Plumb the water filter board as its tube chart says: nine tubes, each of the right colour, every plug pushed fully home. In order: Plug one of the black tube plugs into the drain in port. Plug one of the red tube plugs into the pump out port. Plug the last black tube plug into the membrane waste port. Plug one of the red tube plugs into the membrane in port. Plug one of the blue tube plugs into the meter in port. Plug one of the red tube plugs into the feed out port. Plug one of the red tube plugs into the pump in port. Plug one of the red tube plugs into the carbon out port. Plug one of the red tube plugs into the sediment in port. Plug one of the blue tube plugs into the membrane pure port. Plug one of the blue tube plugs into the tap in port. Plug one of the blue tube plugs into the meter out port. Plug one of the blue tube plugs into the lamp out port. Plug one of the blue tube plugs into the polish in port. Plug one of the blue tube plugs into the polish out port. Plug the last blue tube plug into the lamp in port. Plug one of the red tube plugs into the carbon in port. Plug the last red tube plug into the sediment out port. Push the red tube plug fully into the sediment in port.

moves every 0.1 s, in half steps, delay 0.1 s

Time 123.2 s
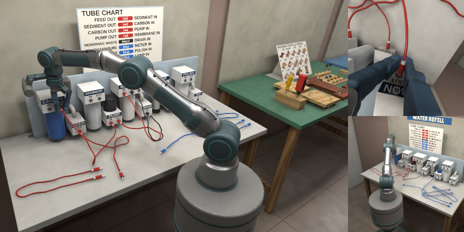C529 R377648517496600506418500443013e470583483

hold
hold
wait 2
R497496505
R494496510
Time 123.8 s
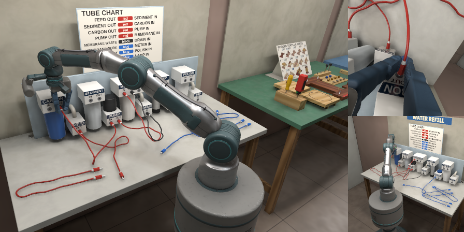C529 R377648517496600506418500443012e470583484

R490496515
R489496520
R488498518
hold
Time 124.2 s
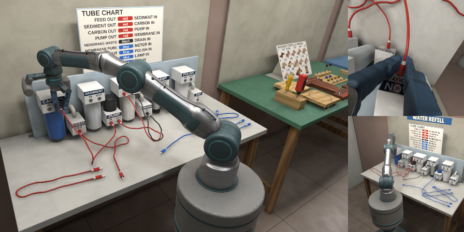C529 R376648518497600505417501444012e468588485

hold
R495498505
R500496500501498504510
R500496500501498504509
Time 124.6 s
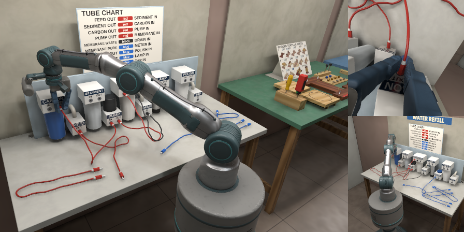C529 R376648518497600505417501444012e467588485

hold
R505494497
R507490494
R509472487500498500500
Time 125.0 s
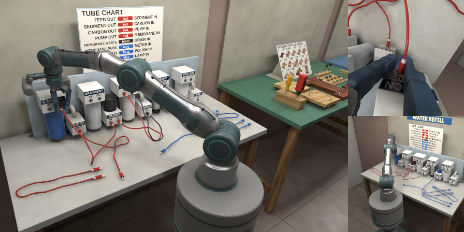C529 R375648519496600505418500443021e469586485

R512454476500492500500
R525446456499470502500
R542456439497448505511
R553472426496432507500
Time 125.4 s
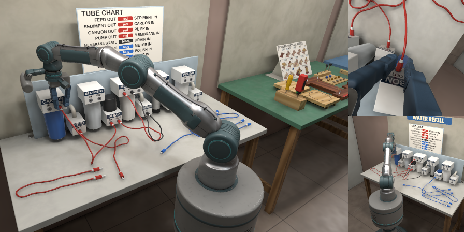C529 R378641514495600505423499436021e472579482

R556488423496428507500
R561508428493426506500
R567520434493426504500
R572530444492426502500
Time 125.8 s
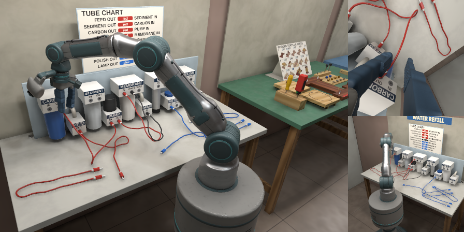C529 R389639500489599498463494407032e486561475

R573534449490426503500
R575540457490426501500
R577544463492426500500
R578546465491426498500
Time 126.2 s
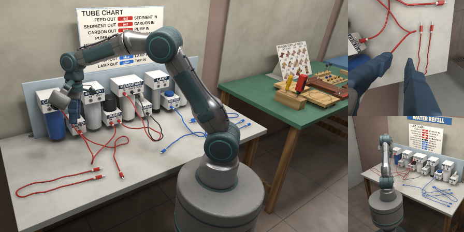C529 R403646490491599487514489402032e496553472

R580548466491426498500
R579546469491426496500
R579548469493426496500
R578548467492426494500
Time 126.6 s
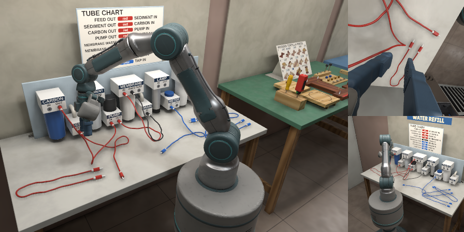C529 R419657483501598480561483423032e499550472

R580548466494426493500
R579546469494426493500
R579546471496426493500
R580548472498426492500
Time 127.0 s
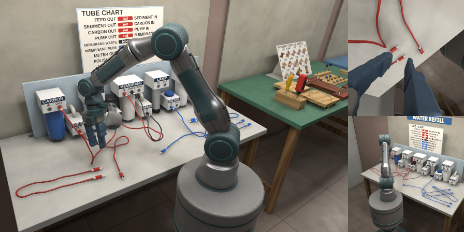C529 R434667477516597480591478464032e499550470

R578550473498426492500
R573554472498428492500
R566558476500434492500
R547558483500454494500
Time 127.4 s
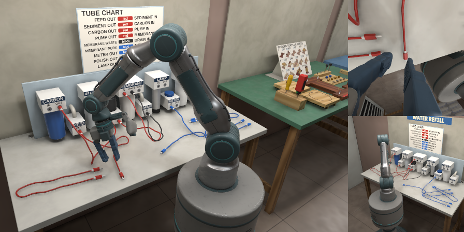C529 R449678472529595490595473515032e498550466

R528552490501476496500
R514532496
R506512498500498500500
hold
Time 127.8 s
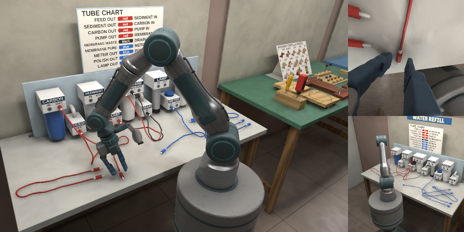C529 R456689470534594497588469535032e493553464

hold
R494504502500494500485
R489510505500490500500
R491518505
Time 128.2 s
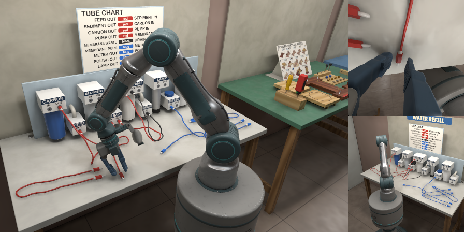C529 R456689470533594497588470537032e492554464

R498520501
R502520499501500502500
R502518499
R502516499
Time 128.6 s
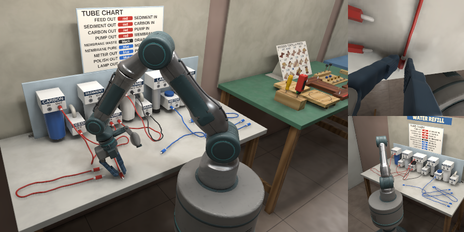C529 R454693470534594498587470540017e489556464

R502512499
hold
hold
hold
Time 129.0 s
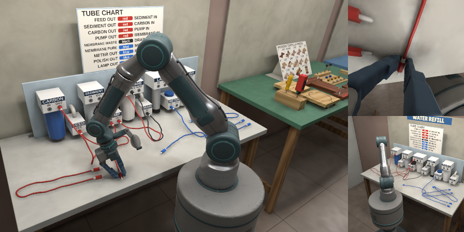C529 R454696470533594499587470540017e488557464

R504504499500500500492
hold
hold
hold
hold
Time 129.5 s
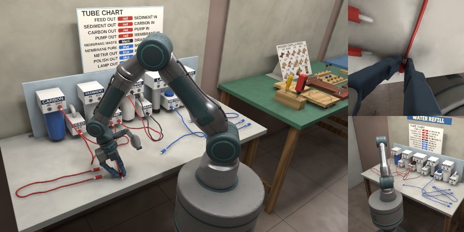C529 R454696470533594499587470540012e488557464

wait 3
R502480499500502500500
R499458504500508500500
R491438513499528504500
R483436523499552504500
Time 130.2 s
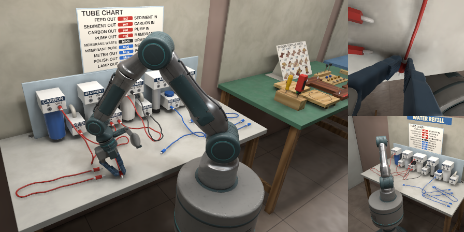C529 R454692471533594498588470538012e490556464

R477440531500566506500
R474448536500568506500
R471454537500568508500
R469456539502570508500
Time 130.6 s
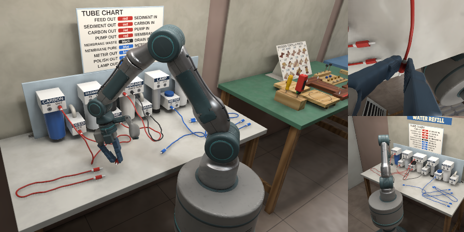C529 R450682476527595487596473505012e498551470

R468458542504570507500
R470460543503568505500
R469462546503568505500
R469462546506570507500
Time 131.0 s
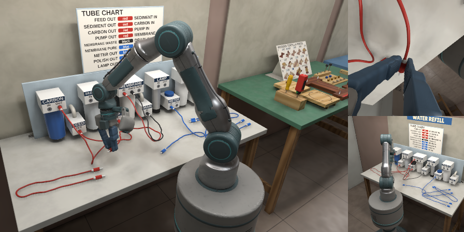C529 R443672485512597478586479453012e503549474

R469460546506570507500
R469460546507568504500
R467462548507568502500
R469462548509570502500
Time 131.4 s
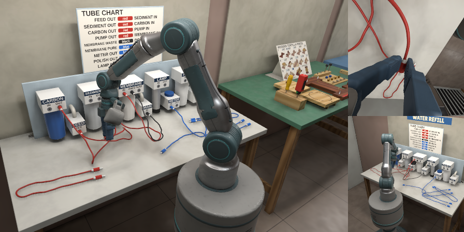C529 R436665494498598479554484417012e508547476

R469460548509570502500
R471460547509570502500
R472462549509568502500
R472462549508568500490
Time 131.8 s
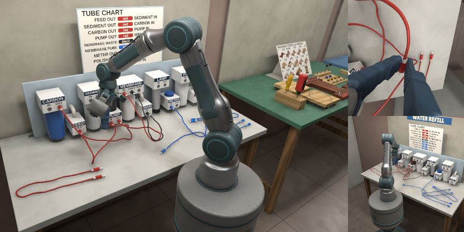C529 R429657504489599488508489401012e510545476

R472460549508570498500
R472462549508570498500
R472466551507570496500
R470468551507570496500
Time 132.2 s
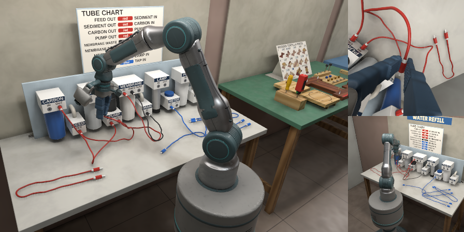C529 R422650514487599499460494408012e509546477

R467474556507568494500
R464482559505560495500
R467498556503540497500
R475510544
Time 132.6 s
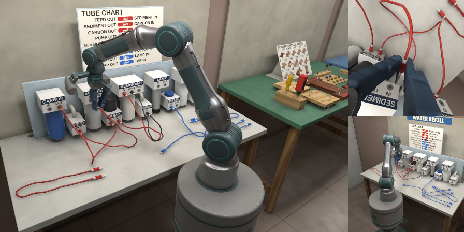C529 R415645526492599508423499436012e501551481

R488510524502504501500
hold
R502496499
hold
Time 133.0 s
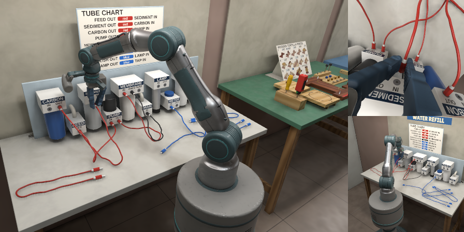C529 R411647532493599510418500443012e497555484

hold
hold
R498496509
R492494517
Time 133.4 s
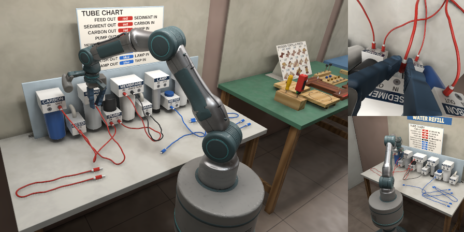C529 R411647532493599510418500443012e497555484

R491494521
R492496517
R493496514
R493496512
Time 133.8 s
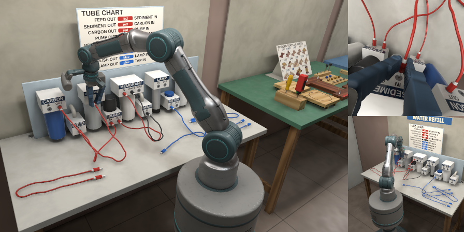C529 R409647536493599510418500442012e495557486

R494496510
R494498510
R493496512
R490494517
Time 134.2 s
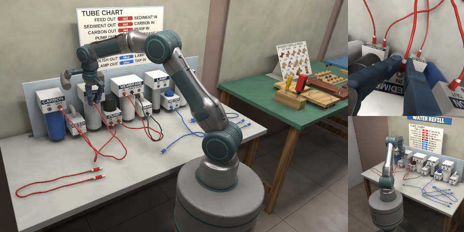C529 R408647537494599509418500443012e493559488

R491494519
R492494517
R492494517
R492494517503498503500
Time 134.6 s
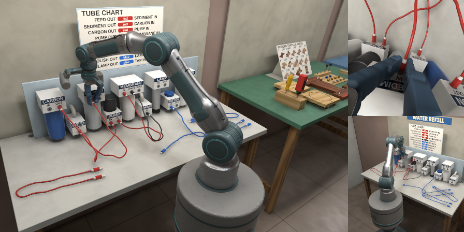C529 R406647539494599509418500443012e491562489

hold
hold
R490494517
R489496520
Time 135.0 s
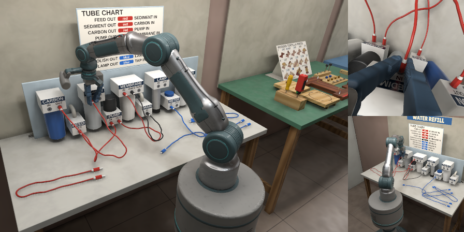C529 R406647539494599508418500442012e491562490

R487496520
hold
hold
R486496524
R484496527
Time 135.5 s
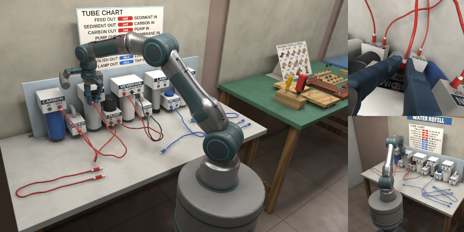C529 R406647539495600508418500442012e490563490

R484496527
hold
hold
R496496509
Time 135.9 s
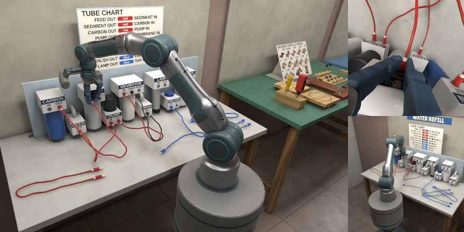C529 R405647540494599509418500443012e490564491

R501496502503498503510
R502496499
hold
hold
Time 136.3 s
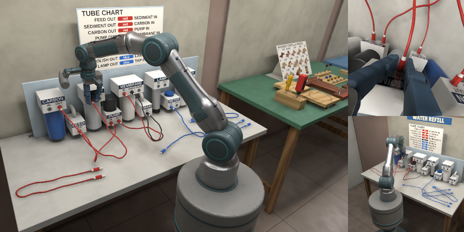C529 R405647540493599509418500442021e491562490

hold
R506496498
R505494495
hold
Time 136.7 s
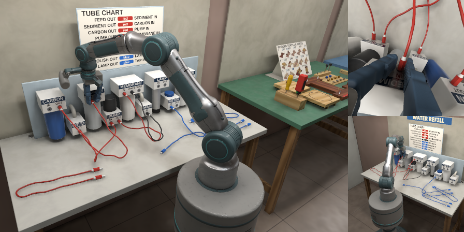C529 R405647540493599510418500442022e491562489

hold
hold
hold
hold
R505498497498500499500
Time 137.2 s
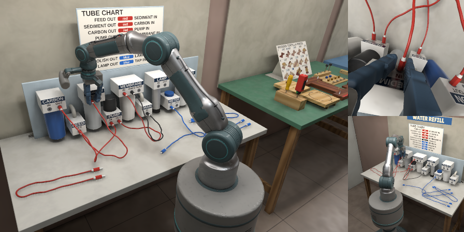C529 R405647540493599510418500442022e492561489

R507502494495502497500
R507504494495502495500
R507504494495502495500
hold
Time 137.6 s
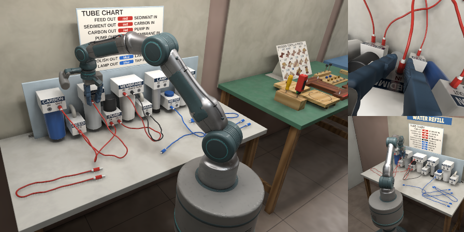C529 R406647539495600507418500443022e491562490

hold
hold
R504498499500500500478
hold
hold
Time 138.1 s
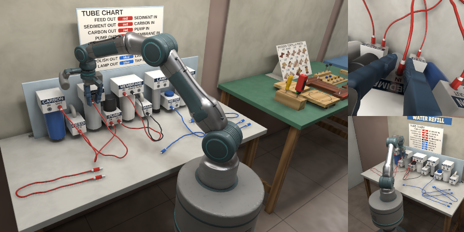C529 R406648539496600506418500443022e490563490

R501496498
hold
hold
hold
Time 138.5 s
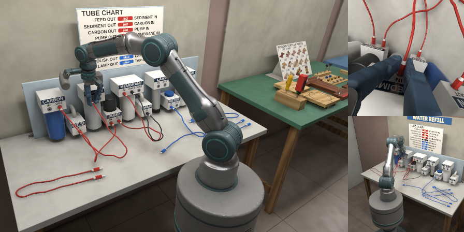C529 R406648539496600506418500443012e490563490

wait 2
R499496502
R498496507
R494496510
R491496513
R493496512
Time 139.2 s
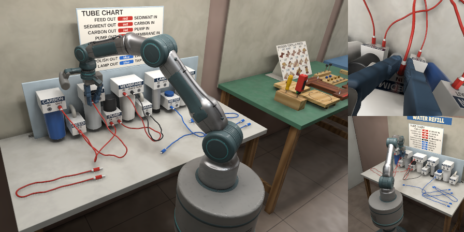C529 R406648539497600505418501443012e490564491

hold
hold
R497496505
R500496500501498504510
R500496500501498504509
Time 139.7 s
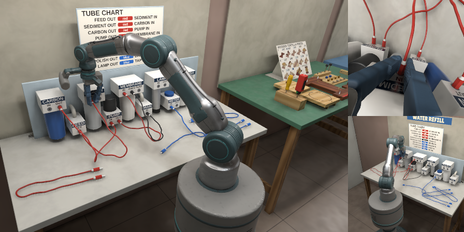C529 R406648539497600505417501444012e489564491

hold
hold
R505490495
R508476490
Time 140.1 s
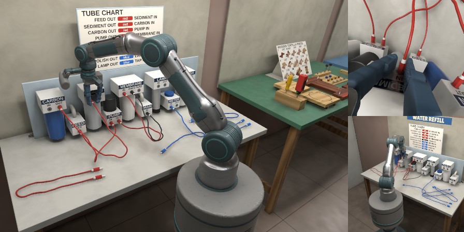C529 R406648540496600505418499443021e490563491

R513458478500498500500
R526450458501486502500
R543454435499472504511
R557468412497460505500
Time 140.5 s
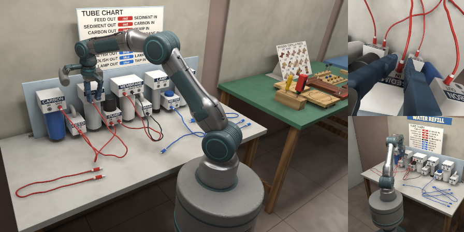C529 R408642535495600505420499440021e494559488

R568482399495454505500
R573496395493450506500
R580500398493450506500
R590508410493450506500
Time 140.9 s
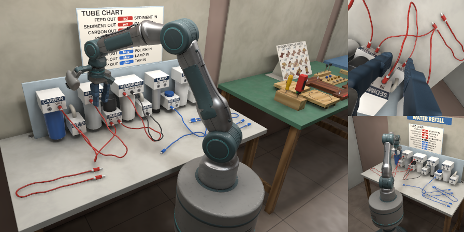C529 R419638519490600502438496421032e509546476

R600516426493450504500
R611528450490450503500
R618536468490450503500
R621542486490450503500
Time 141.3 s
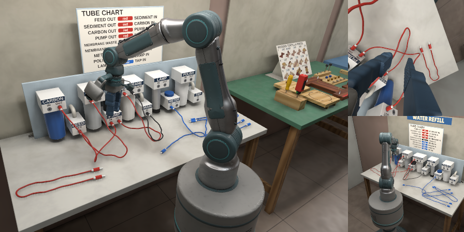C529 R440641502487599493474490404032e526538468

R621544497492450502500
R621546503492450500500
R621546503491450498500
R621546505491450498500
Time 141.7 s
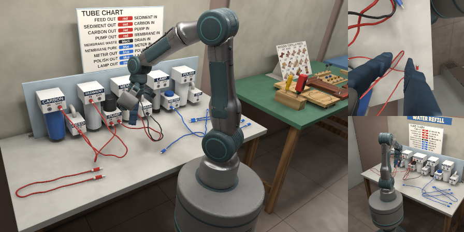C529 R461649500489598484505484401032e536536466

R621546505493450498500
R622550507493450496500
R616554508493450496500
R606568517493450496500
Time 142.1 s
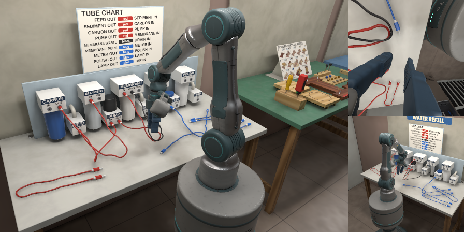C529 R488661502497597475543478412032e540535468

R591580523494450493500
R564598522494452493500
R536606517496454493500
R503590518498466494500
